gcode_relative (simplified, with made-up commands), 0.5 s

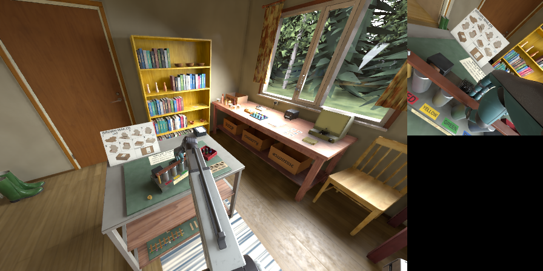R 706 -220 157, 2 -1 -100, 99 10 2, 25, tips 15 25 122, 23 65 123, 6 66 123, -8 29 66, -17 31 57. Base. Camera 24 114 797, 67 -54 -51, -63 -78 0

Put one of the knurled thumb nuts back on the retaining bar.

G91 G1 X-0.2 Y-1.1 Z11.8 A0.0 B0.0 C0.0 S35.4
M100 (thumb) -0.1 0.0 0.0
M100 (index) 0.0 2.4 0.0
M100 (middle) 0.1 2.0 0.1
M100 (ring) -0.9 2.3 6.6
M100 (little) -0.8 0.4 8.9
